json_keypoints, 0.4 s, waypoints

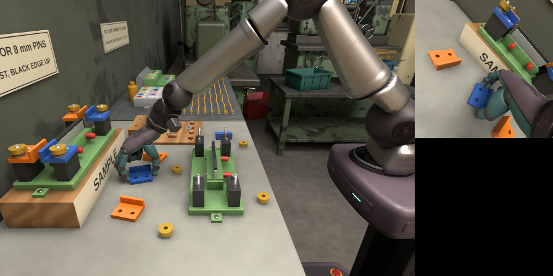R 667 -53 14, 0 0 -100, 97 26 0, 57, tips 15 9 125, 24 81 126, 6 82 125, -10 40 66, -21 39 60. Base. Camera 502 531 408, -3 -90 -44, -100 2 1
{"arm": {"points": [666.4, -53.2, 134.5, 629.5, -63.3, 14.4, 703.9, -43.3, 14.6], "thumb": [15.2, 9.3, 124.5], "index": [24.0, 80.8, 125.6], "middle": [6.4, 81.8, 125.1], "ring": [-9.8, 39.9, 65.8], "little": [-21.1, 38.8, 59.6]}, "base": [0.0, 0.0, 0.000]}

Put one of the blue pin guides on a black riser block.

{"arm": {"points": [665.5, -53.3, 132.7, 637.7, -61.0, 12.6, 693.6, -45.9, 12.7], "thumb": [16.2, 34.4, 120.5], "index": [23.0, 68.4, 123.5], "middle": [6.4, 70.5, 123.1], "ring": [-9.8, 39.9, 62.8], "little": [-20.1, 38.8, 56.6]}, "base": [-0.1, 0.0, 0.000]}
